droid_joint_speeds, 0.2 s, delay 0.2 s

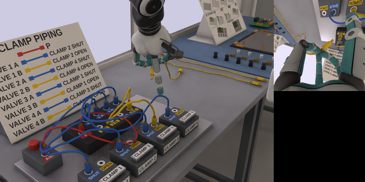R joints -34 25 116 -42 51 36, 514 146 217, 24 -47 -85, 88 47 0, 3, tips 0 -9 134, 99 -32 140, 5 8 133, -7 7 133, -98 -32 140. Torso joints 802. Base. Camera -2 843 558, 57 -69 -45, -77 -64 -1

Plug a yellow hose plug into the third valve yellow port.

[-0.06, 0.26, -0.35, -0.36, -0.18, -0.31, 1.00, 0.000, 0.000, 0.000, 0.000, 0.000, 0.000, 0.000, 0.000, 0.000, 0.000, 0.000, 0.000, -0.005, -0.004, -0.008, 0.000, 0.000, 0.000, 0.00]
